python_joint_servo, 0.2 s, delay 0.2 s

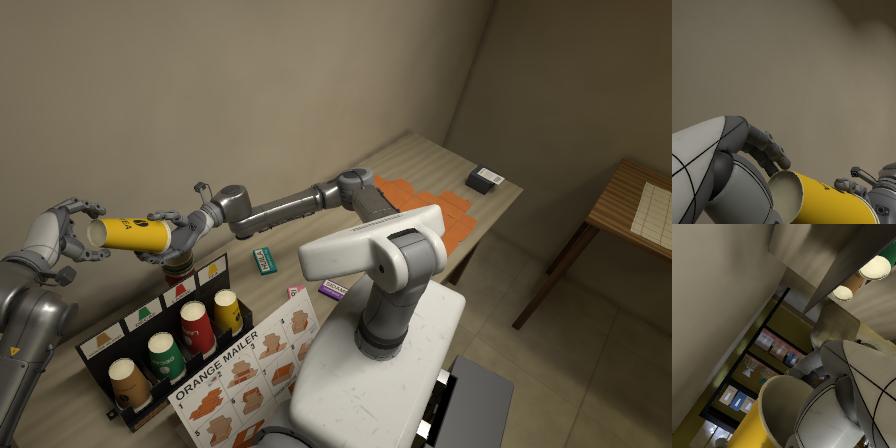R joints 47 60 -61 107 -3 26 -107, 612 -58 492, 18 79 59, 6 59 -80, 65, tips 12 11 134, 25 91 135, 7 93 135, -11 90 131. L joints 54 52 -32 123 71 -43 44, 617 30 561, 3 -72 -69, -71 48 -52, 64, tips 12 -12 134, 25 -92 135, 7 -92 135, -11 -44 71. Torso joints 883. Base. Camera 17 325 1164, 28 -67 -69, -87 -48 12
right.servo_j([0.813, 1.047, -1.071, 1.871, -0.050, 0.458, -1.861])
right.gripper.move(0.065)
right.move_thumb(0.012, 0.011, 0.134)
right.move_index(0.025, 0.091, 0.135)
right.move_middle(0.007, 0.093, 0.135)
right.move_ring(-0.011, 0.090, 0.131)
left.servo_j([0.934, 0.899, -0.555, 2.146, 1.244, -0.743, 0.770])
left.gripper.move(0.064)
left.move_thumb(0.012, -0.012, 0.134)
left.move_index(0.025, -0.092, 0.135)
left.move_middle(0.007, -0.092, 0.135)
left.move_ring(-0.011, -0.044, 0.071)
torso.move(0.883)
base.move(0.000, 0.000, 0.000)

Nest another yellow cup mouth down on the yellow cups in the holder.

right.gripper.move(0.051)
right.move_thumb(0.011, 0.013, 0.134)
right.move_middle(0.007, 0.090, 0.135)
right.move_ring(-0.012, 0.090, 0.131)
left.servo_j([0.928, 0.877, -0.568, 2.154, 1.198, -0.747, 0.793])
left.gripper.move(0.055)
left.move_thumb(0.013, -0.015, 0.134)
left.move_index(0.025, -0.084, 0.135)
left.move_middle(0.007, -0.087, 0.135)
left.move_ring(-0.011, -0.043, 0.071)
